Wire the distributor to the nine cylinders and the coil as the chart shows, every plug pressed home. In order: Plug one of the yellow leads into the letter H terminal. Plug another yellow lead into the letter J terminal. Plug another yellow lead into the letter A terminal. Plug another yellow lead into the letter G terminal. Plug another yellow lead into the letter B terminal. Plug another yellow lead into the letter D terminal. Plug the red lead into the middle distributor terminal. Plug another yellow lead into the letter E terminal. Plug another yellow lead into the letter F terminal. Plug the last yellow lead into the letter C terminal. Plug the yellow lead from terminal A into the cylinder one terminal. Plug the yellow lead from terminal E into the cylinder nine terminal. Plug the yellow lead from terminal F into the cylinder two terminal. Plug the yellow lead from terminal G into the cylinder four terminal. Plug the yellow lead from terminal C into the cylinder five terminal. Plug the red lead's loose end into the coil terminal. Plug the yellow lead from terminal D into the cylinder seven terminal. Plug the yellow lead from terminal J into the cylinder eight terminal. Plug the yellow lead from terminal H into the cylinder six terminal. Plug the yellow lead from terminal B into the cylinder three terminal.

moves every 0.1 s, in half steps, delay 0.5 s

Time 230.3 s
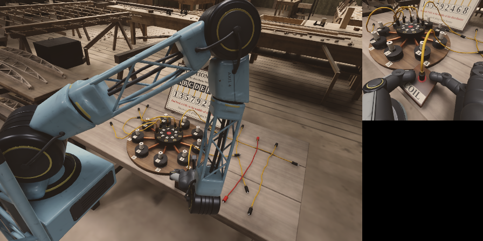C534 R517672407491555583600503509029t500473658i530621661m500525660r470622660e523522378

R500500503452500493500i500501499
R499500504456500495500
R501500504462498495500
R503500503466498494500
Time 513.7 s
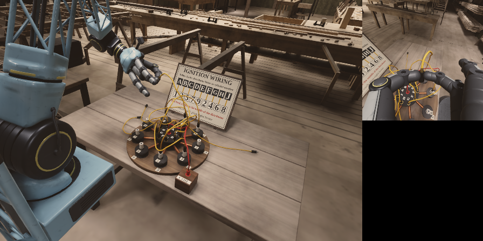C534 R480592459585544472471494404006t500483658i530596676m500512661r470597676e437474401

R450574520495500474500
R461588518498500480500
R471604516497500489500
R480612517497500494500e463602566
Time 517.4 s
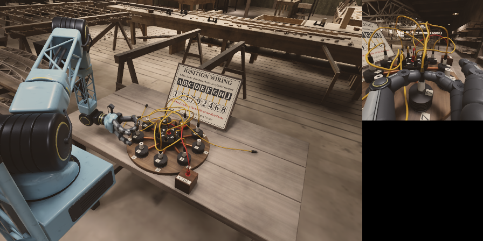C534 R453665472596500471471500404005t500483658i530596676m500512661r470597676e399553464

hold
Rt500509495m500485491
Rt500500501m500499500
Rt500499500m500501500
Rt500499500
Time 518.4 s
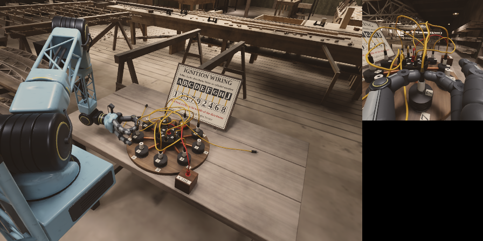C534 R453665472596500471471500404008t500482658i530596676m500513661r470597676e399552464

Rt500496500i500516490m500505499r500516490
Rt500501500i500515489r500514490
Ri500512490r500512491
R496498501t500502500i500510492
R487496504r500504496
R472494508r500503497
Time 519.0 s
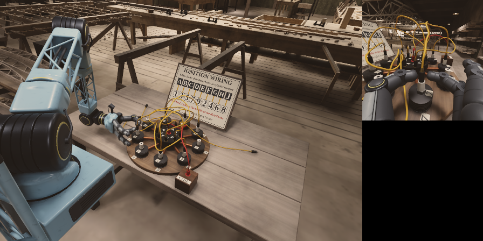C534 R454665472596500471471500404023t500475658i530607670m500521661r470607670e399552464

R457492513
R443486516r500503497
R435480519r500505496e449494488
R429472521e435488482
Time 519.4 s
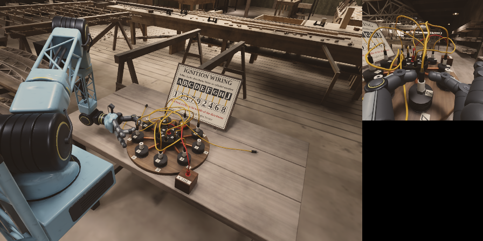C534 R453665472596500471471500404024t500475658i530622659m500522660r470622660e399552464

R426462521e427478473
R443464516r500501499e435480473
R474474508e464484482
R498486510500504503500e497486494
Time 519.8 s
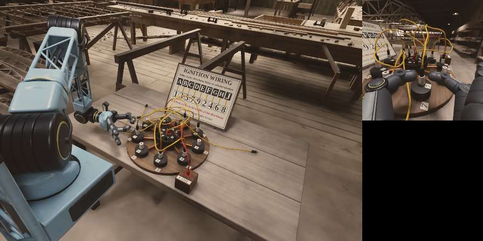C534 R445663474596500471471500404024t500476658i530625657m500522660r470621660e394552463

R508490517503508509500
R509494527505514514500
R511498537507522521500
R516502551509526527500
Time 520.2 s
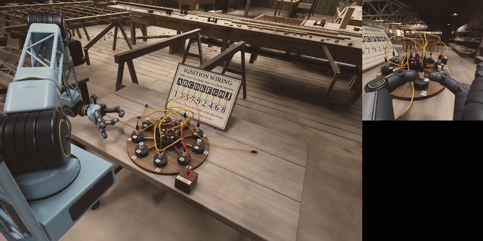C534 R430656479596500472472500404024t500476658i530625657m500522660r470625656e380548458

R519504560514530531500
R520506564516532531500
R523510570518534533500
R523512573521534533500
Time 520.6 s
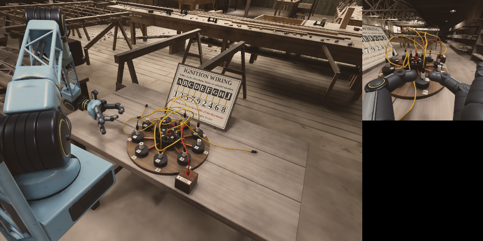C534 R430654482594506466466500406024t500476658i530625657m500522660r470625657e383545458

R523512573524534530500
R524512574525534529500
R523514575526534527500
R524516577529534527500
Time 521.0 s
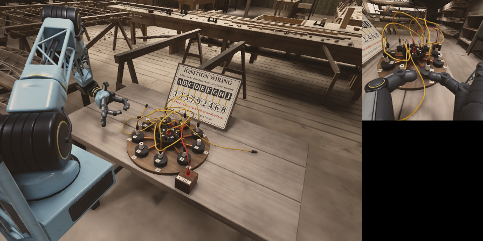C534 R433655494581529448447499416024t500476658i530625657m500522660r470625657e397543461

R524516577531534526500
R526518575531536523500
R523518575534536520500
R523518575536538518500
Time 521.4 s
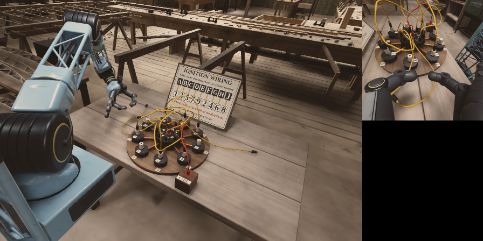C534 R437658509557553437427497431024t500476658i530625657m500522660r470625657e413548464

R523516575538538516500
R523518575538538516500
R521520574541538513500
R519518568541536511500
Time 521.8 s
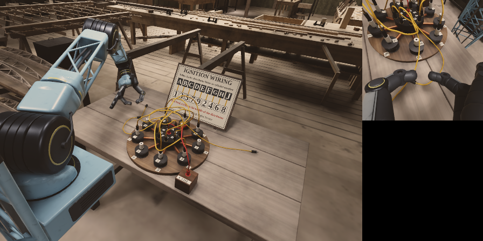C534 R441662526529574439413495452024t500476658i530625657m500522660r470625657e427555466

R517516561539534506500
R516516554535532505500
R515516547534530503500
R509514538530526502500
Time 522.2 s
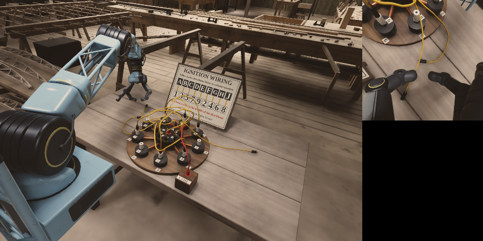C534 R446666543505590456403494476024t500476658i530625657m500522660r470625657e439559466

R507512527524522499500
R503512517517514500500
R501510510510508502500
R500510503
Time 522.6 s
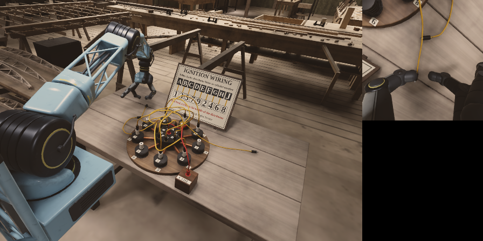C534 R449670557493598481400493500024t500476658i530625657m500522660r470625657e447556464

R500514500501500499500
R500514500
R500510500
hold
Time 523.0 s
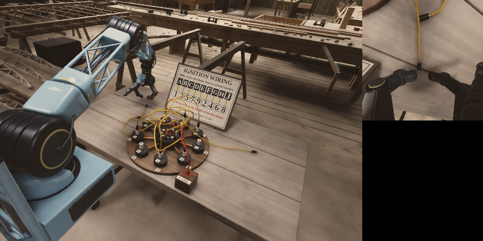C534 R451673564491600499401491514024t500476658i530625657m500522660r470625657e450550462

hold
hold
R501516499
R503532500497500500500
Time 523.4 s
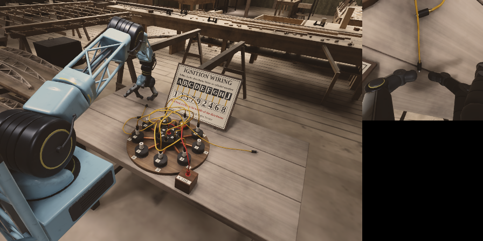C534 R451676564491600501402491515024t500476658i530625657m500522660r470625657e450551462

R506544500496500501500
R504546501496500501500
R504542499
R501538499
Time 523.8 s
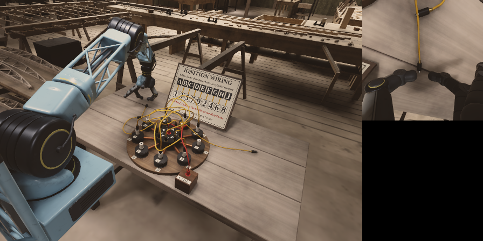C534 R451676564491600501402491515024t500476658i530625657m500522660r470625657e450551462

R500530500
R500522500
R500510500
hold
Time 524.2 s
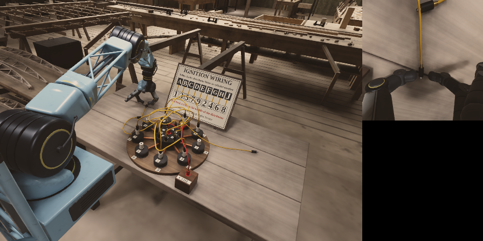C534 R452685564491600498402491516024t500476658i530625657m500522660r470625657e450560464

hold
Rt500502501m500496500
Rt500504501m500495500
Rm500495500
